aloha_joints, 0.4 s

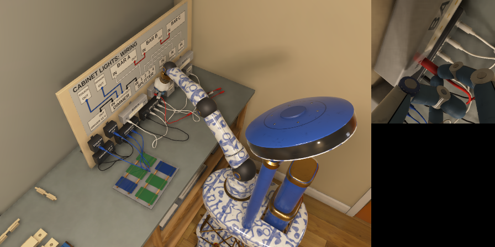R joints 13 47 -14 47 21 65 153, 724 -186 162, 40 2 -92, -92 -2 -40, 21, tips 0 28 101, 8 11 143, -9 11 143. Torso joints 477. Base. Camera -139 760 1360, 38 -54 -76, -82 -57 0
[0.226, 0.828, -0.236, 0.826, 0.361, 1.135, 2.673, 0.15, 0.000, 0.028, 0.101, 0.008, 0.011, 0.143, -0.009, 0.011, 0.143, 0.477, 0.000, 0.000, 0.000]

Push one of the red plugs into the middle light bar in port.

[0.226, 0.840, -0.235, 0.806, 0.363, 1.137, 2.677, 0.22, 0.000, 0.028, 0.100, 0.016, 0.011, 0.144, -0.015, 0.011, 0.144, 0.477, 0.000, 0.000, 0.000]
